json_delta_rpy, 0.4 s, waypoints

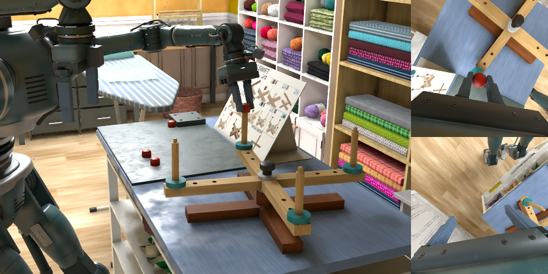R 353 -326 360, 0 0 -100, 0 100 0, 110. L 607 231 217, 25 -25 -94, -71 -71 0, 29. Base. Camera 744 -1241 634, -16 93 -33, 99 17 0

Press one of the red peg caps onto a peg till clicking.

{"right": {"position": {"x": 0.0, "y": 0.2, "z": 0.1}}, "left": {"position": {"x": -2.3, "y": 6.6, "z": -13.8}, "rotation": {"roll": -2.3, "pitch": -0.8, "yaw": 0.1}, "grip": 0.00}, "base": {"forward": 0.0, "left": 0.1, "turn_left": 0.0}}
